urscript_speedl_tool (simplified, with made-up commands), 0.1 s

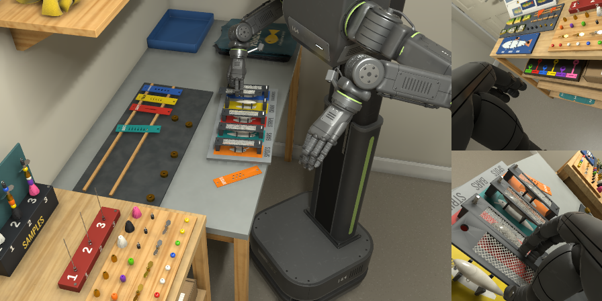R 30 1050 1487, 0 100 -2, -15 -2 -99, 33, tips 13 16 104, 20 62 105, 6 62 106, -8 36 47, -18 35 43. L 193 757 830, 0 100 0, 77 0 64, 81, tips 13 10 103, 18 -89 104, 3 -90 105, -11 -90 102, -24 -88 86. Base. Camera 1963, -1 67 74, 100 2 0

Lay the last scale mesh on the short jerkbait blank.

right: speedl(in_tool([0.017, -0.007, 0.066, 0.00, 0.00, 0.00]), a=5)
right: rq_move(196)
right: set_thumb([0.000, 0.000, 0.000])
right: set_index([0.000, 0.000, 0.000])
right: set_middle([0.000, 0.000, 0.000])
right: set_ring([0.000, 0.000, 0.000])
right: set_little([0.000, 0.000, 0.000])
left: speedl(in_tool([0.000, 0.000, 0.000, 0.00, 0.00, 0.00]), a=5)
left: rq_move(0)
left: set_thumb([0.000, 0.000, 0.000])
left: set_index([0.000, 0.000, 0.000])
left: set_middle([0.000, 0.000, 0.000])
left: set_ring([0.000, 0.000, 0.000])
left: set_little([0.000, 0.000, 0.000])
set_base([0.000, 0.000, 0.00])
